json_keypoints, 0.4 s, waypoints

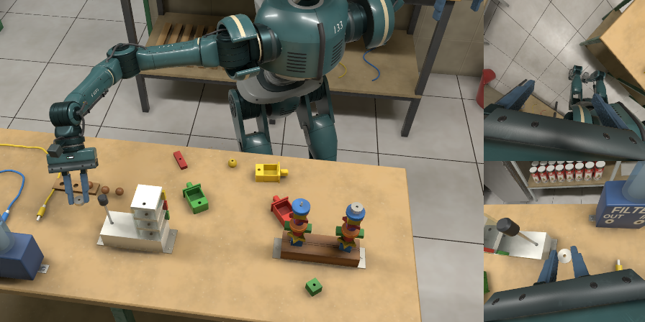R 311 -733 106, 62 -14 -77, -21 -98 1, 25. L 273 315 376, 0 0 -100, 0 -100 0, 110. Base. Camera 1172 -633 1114, -62 24 -75, 36 93 0
{"right": {"points": [236.0, -716.3, 198.5, 315.3, -710.7, 105.9, 306.1, -754.8, 106.2]}, "left": {"points": [272.6, 314.9, 496.1, 272.7, 250.0, 376.1, 272.6, 380.0, 376.2]}, "base": [0.0, 0.0, 0.000]}

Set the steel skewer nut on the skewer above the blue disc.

{"right": {"points": [197.8, -628.0, 278.9, 276.8, -627.7, 186.4, 266.5, -666.8, 186.3]}, "left": {"points": [272.5, 314.9, 496.3, 272.5, 250.0, 376.2, 272.5, 380.0, 376.3]}}
